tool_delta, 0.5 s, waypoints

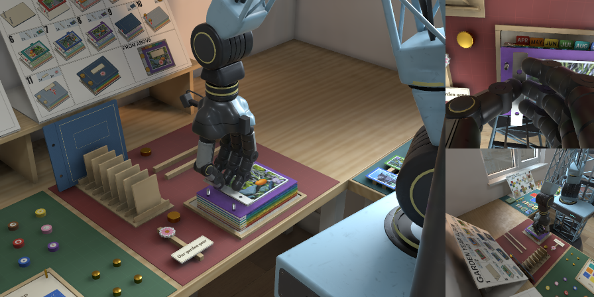R -3 665 1033, 0 100 0, 70 0 71, 0, tips 0 -9 176, 30 10 178, 0 11 178, -30 10 178. Camera 747, 0 50 86, 100 0 0

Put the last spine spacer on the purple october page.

R500482508500500500501t500509496i500495498m500495498r500495498
